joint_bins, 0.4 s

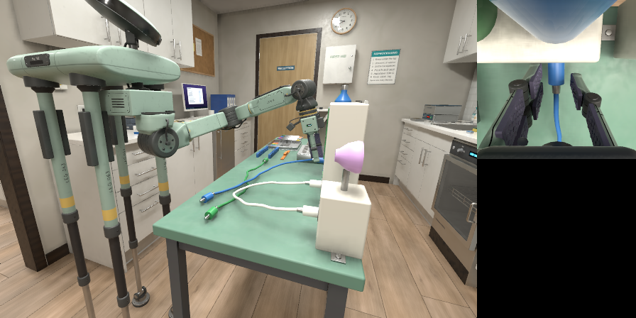R joints -72 99 72 92 -94 -93 -21, 759 231 951, 26 0 -97, 0 -100 0, 35. Torso joints 590. Base. Camera 796 -627 1154, -37 89 -26, 93 38 0

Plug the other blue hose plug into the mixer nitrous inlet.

120 133 113 144 111 118 143 80 128 128 128 128
